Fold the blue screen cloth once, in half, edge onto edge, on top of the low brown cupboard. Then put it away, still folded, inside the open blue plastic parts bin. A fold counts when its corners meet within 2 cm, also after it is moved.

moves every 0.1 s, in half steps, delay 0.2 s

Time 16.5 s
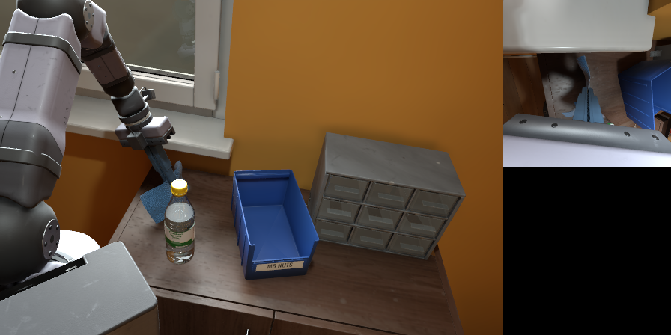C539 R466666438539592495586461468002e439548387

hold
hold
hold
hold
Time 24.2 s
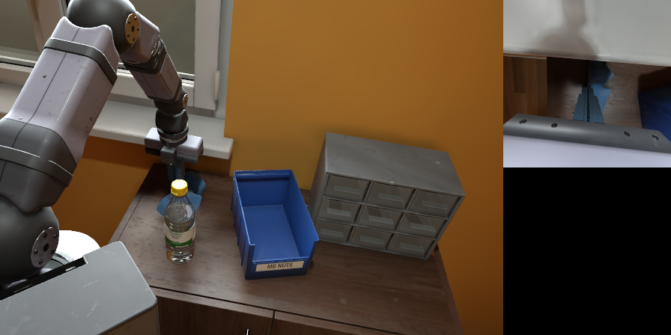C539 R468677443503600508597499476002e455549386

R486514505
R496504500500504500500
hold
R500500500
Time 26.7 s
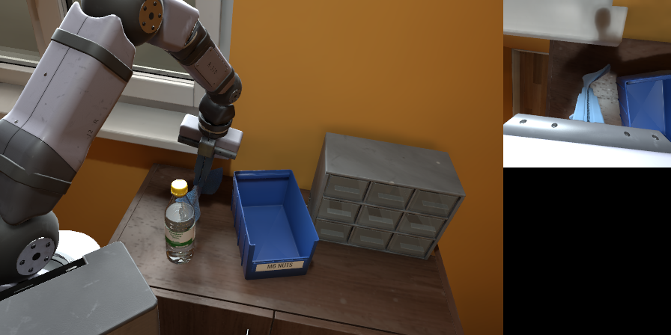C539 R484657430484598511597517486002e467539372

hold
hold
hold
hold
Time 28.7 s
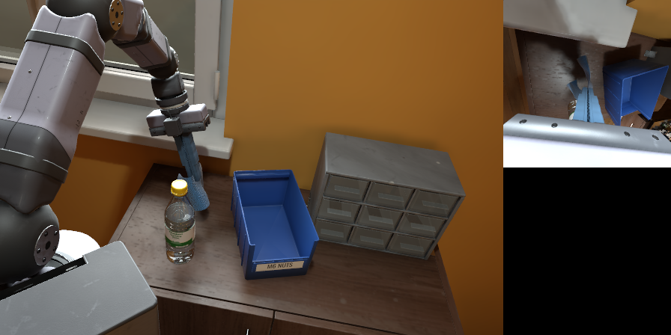C539 R482655430534592481592464487002e449544383

R506506497526490522500
R508506497513496535500
R510506501507500537500
R510504501507500537500
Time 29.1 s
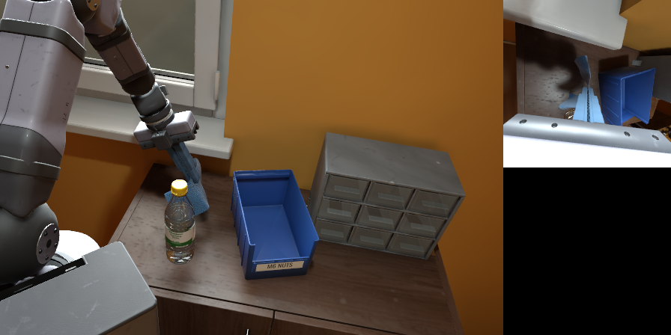C539 R482656430538592503592462487002e448536376

R508502499505500534500
R506502499505500528500
R502502502503500516500
hold
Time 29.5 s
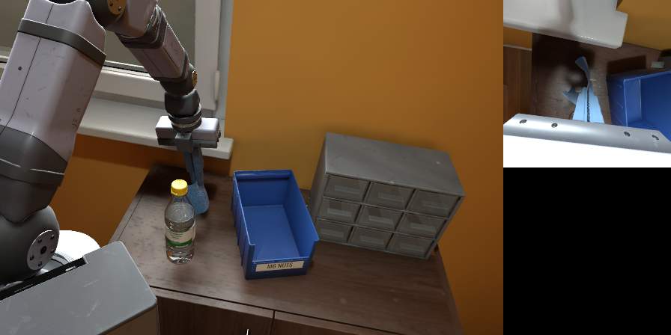C539 R483657430515599507598487486002e457535372

hold
hold
hold
hold
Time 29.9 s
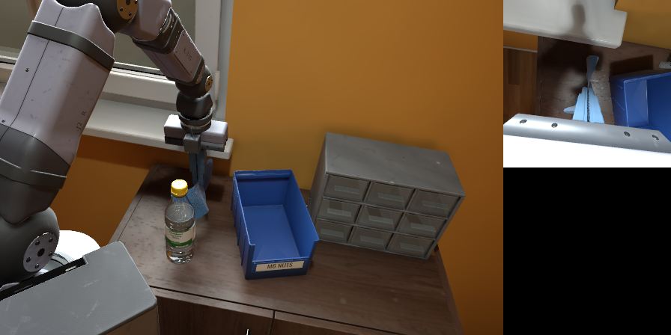C539 R484657430505600508599497485002e459536372

hold
hold
hold
hold
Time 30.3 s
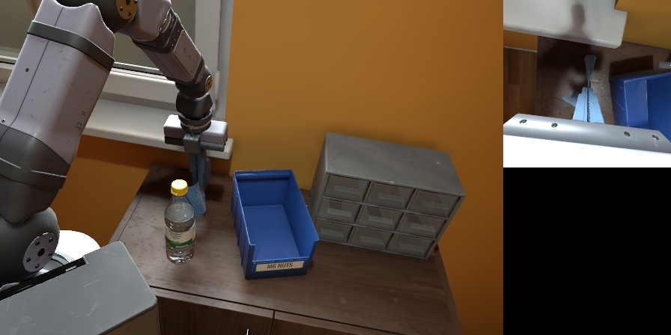C539 R484657430505600508599496486002e459536372

hold
hold
hold
hold
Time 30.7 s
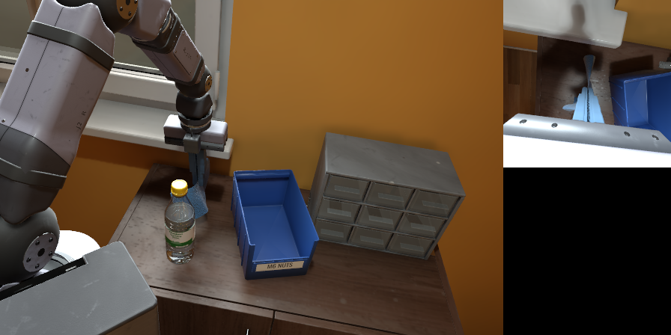C539 R484657430505600508599496486002e459536372

hold
hold
hold
hold
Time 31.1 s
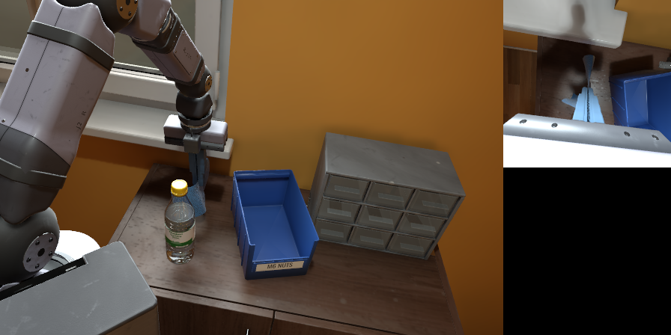C539 R484657430505600508599496486002e459536372

hold
hold
hold
hold
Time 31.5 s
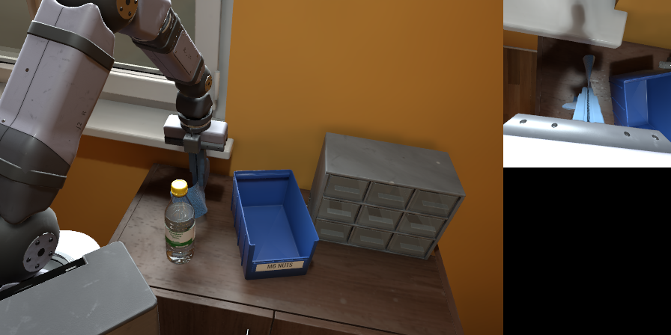C539 R484657430505600508599496486002e459536372

hold
R500506500505494510500
R500512502510488517500
R505518508514484519500
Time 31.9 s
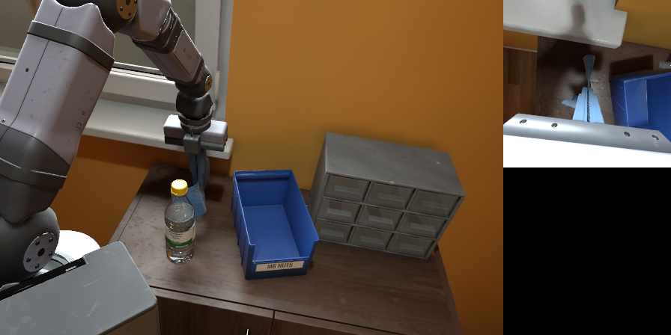C539 R484657430505600508599496486002e459536372

R508522517513482515500
R507524528509482509500
R501524534505484506500
R489520539502488502500
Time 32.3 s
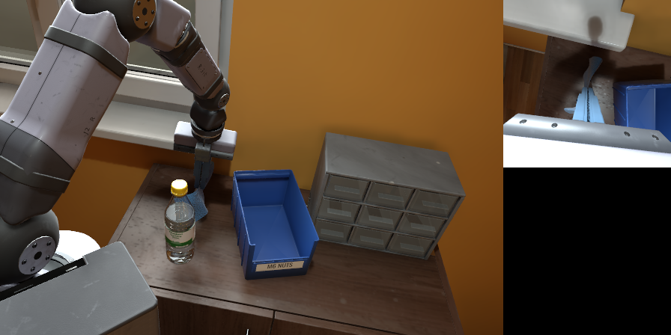C539 R484660431492599515600508495002e465538372

R475516538
R461514530498502496500
R448514521495510492500
R441516515493514489500
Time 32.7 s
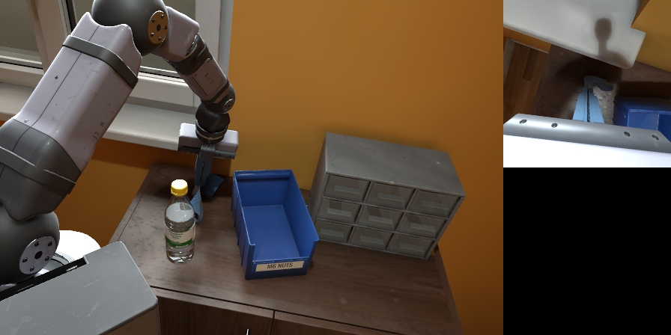C539 R482665440487598517599512506002e467544378

R441520511493516489500
R440526505493516491500
R444530503493514493500
R450534501495512494500
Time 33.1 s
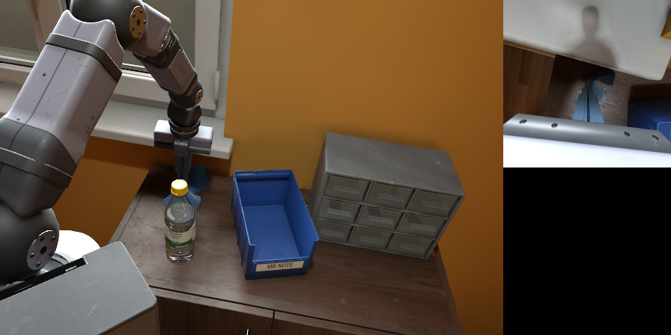C539 R470669443496599513600504496002e458545382

R456538500496510498500
R470540497
R482538496
R491524495
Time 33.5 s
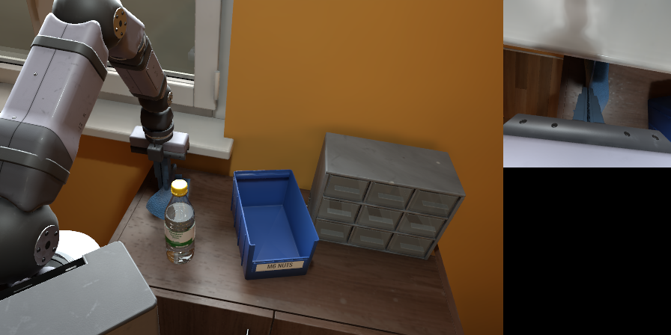C539 R459677443502600509599499487002e451549387

hold
hold
R502500500500502500500
hold
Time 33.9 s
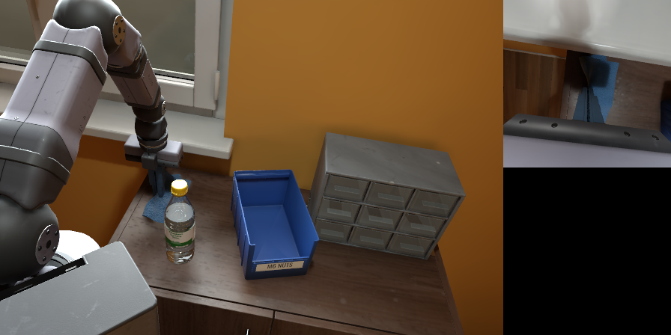C539 R457682443501600509599500486002e450552389

hold
R502486502
R502474504
R499478510
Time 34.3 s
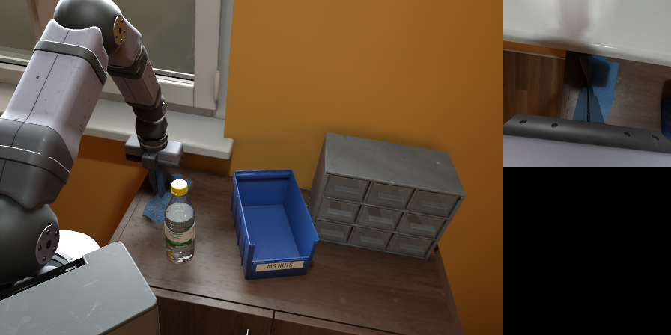C539 R457682443502600509599500486002e450552389

R495492516
R494506519
R492512519
R491516515
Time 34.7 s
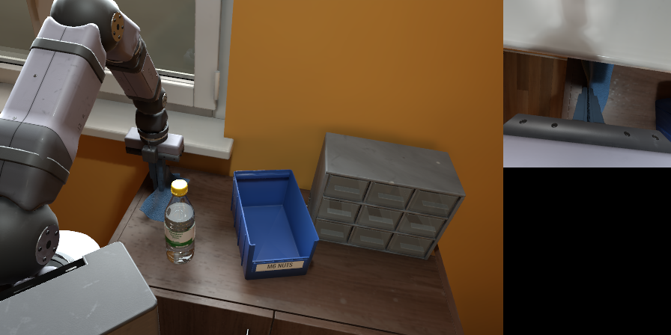C539 R457678445502600509599500485002e449551388

R493518511
R497510506
hold
hold
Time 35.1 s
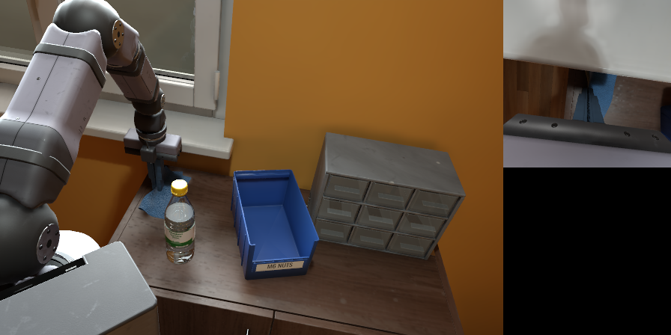C539 R455681448502600508599500486002e448554391

R500500500500500500536
hold
hold
hold
